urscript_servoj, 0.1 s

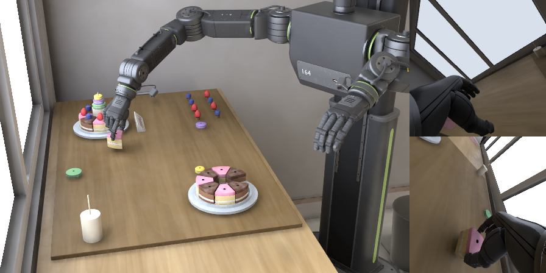R joints 87 66 -105 82 88 -34 -15, 595 -408 65, 10 -18 -98, 88 48 0, 27, tips 13 11 105, 13 64 105, 6 37 55, -8 34 50, -18 33 44. L joints 95 80 -84 122 51 -59 55, 544 330 271, 37 2 -93, -93 -5 -37, 60, tips 13 -3 105, 17 -76 105, 4 -75 105, -10 -76 102, -23 -77 91. Torso joints 684. Base. Camera 1438 951 803, -60 -68 -43, -74 67 -1
servoj([1.5239, 1.1518, -1.8349, 1.4264, 1.5431, -0.5882, -0.2591]) # right
rq_move(170) # right
set_thumb([0.013, 0.011, 0.105]) # right
set_index([0.013, 0.064, 0.105]) # right
set_middle([0.006, 0.037, 0.055]) # right
set_ring([-0.008, 0.034, 0.050]) # right
set_little([-0.018, 0.033, 0.044]) # right
servoj([1.6508, 1.3915, -1.4641, 2.1214, 0.8874, -1.0246, 0.9666]) # left
rq_move(66) # left
set_thumb([0.013, -0.003, 0.105]) # left
set_index([0.017, -0.076, 0.105]) # left
set_middle([0.004, -0.075, 0.105]) # left
set_ring([-0.010, -0.076, 0.102]) # left
set_little([-0.023, -0.077, 0.091]) # left
set_torso([0.684])
set_base([0.000, 0.000, 0.0000])

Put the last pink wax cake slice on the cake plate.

servoj([1.5236, 1.1569, -1.7926, 1.5217, 1.6238, -0.6186, -0.4255]) # right
rq_move(217) # right
set_thumb([0.014, 0.027, 0.103]) # right
set_index([0.014, 0.049, 0.102]) # right
set_middle([0.006, 0.038, 0.053]) # right
set_ring([-0.008, 0.035, 0.048]) # right
set_little([-0.018, 0.034, 0.043]) # right
